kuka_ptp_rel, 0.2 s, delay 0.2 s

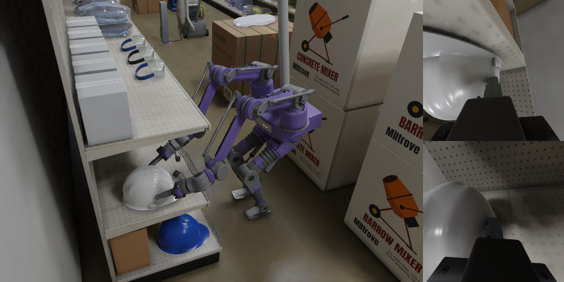R joints -22 68 132 -34 24 49, 709 95 471, 85 13 -51, 2 -98 -21, 0. L joints 20 71 130 63 50 102, 706 311 461, 76 -41 -50, 48 87 1, 0. Torso joints 192. Camera 920 1479 1559, -32 -77 -56, -93 37 2

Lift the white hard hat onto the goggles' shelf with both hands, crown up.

R: PTP_REL {A1 -1.06, A2 -5.62, A3 1.75, A4 -3.35, A5 1.09, A6 3.71}
L: PTP_REL {A1 0.69, A2 -5.54, A3 1.65, A4 0.33, A5 1.18, A6 -0.71}
L: GRIP(0.4)
